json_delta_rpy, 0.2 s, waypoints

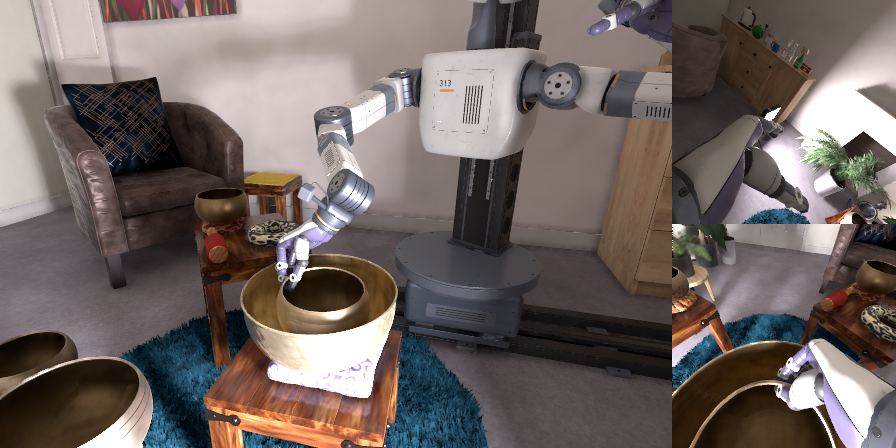R 704 -46 412, 43 16 -89, 10 -99 -13, 0, tips 14 39 124, 21 51 126, 4 57 125, -13 55 122, -29 50 109. L 454 407 856, 89 -22 -39, -22 -97 3, 96, tips 15 12 123, 21 -106 124, 4 -106 125, -13 -107 122, -28 -104 102. Base. Camera 1132 498 781, -68 -65 -33, -69 72 -1

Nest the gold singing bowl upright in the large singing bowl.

{"right": {"position": {"x": -0.7, "y": 0.6, "z": -18.0}, "rotation": {"roll": 1.4, "pitch": 0.1, "yaw": 0.0}, "thumb": {"thumb_x": 11.6, "thumb_y": 34.1, "thumb_z": -18.1}, "index": {"index_x": -2.1, "index_y": -21.3, "index_z": -10.4}, "middle": {"middle_x": 0.2, "middle_y": -8.5, "middle_z": -3.7}, "ring": {"ring_x": 1.1, "ring_y": -7.5, "ring_z": -3.0}, "little": {"little_x": 1.1, "little_y": -0.9, "little_z": -0.3}}, "left": {"position": {"x": -1.1, "y": -0.1, "z": 0.7}, "rotation": {"roll": 0.0, "pitch": -0.1, "yaw": 0.0}}, "base": {"forward": 0.0, "left": 0.1, "turn_left": 0.0}}
